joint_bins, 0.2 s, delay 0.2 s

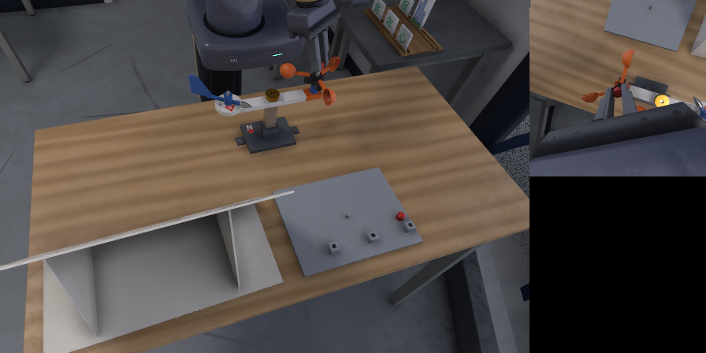R joints -14 9 125 14 28 -30, 366 104 205, 29 19 -94, 54 -84 0, 16. Torso joints 526. Base. Camera 909 -227 665, -53 23 -82, 31 95 7

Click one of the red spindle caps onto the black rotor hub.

128 129 129 129 126 127 0 128 128 128 128
